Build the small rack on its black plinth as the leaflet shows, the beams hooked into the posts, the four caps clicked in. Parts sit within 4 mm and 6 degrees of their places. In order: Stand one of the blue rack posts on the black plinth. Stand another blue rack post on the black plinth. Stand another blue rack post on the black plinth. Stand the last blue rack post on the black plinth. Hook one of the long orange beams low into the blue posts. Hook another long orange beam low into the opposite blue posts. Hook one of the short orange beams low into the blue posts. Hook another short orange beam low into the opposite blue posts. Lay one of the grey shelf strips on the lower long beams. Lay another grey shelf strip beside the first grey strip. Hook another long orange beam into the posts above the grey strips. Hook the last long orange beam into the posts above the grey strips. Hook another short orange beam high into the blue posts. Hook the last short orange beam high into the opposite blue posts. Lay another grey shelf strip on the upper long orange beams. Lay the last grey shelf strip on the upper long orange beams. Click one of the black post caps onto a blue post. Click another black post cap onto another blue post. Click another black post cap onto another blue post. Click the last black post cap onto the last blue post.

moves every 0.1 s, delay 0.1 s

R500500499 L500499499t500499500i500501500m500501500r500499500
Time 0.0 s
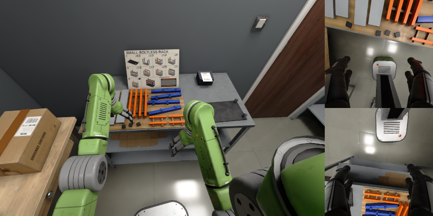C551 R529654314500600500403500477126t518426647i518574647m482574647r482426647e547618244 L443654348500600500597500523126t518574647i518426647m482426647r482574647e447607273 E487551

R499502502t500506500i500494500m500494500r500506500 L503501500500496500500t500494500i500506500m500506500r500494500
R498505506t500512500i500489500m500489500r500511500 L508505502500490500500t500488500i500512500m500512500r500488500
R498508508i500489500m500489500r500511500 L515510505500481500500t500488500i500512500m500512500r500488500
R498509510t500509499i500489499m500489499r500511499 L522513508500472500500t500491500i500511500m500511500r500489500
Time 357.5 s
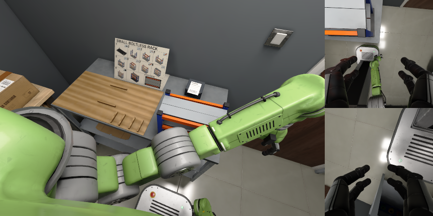C555 R562780240519598492402519502040t518472647i518528647m482528647r482472647e550649212 L576622293500600497596499471100t518558647i518442647m482443647r482557647e507586273 E520555

done
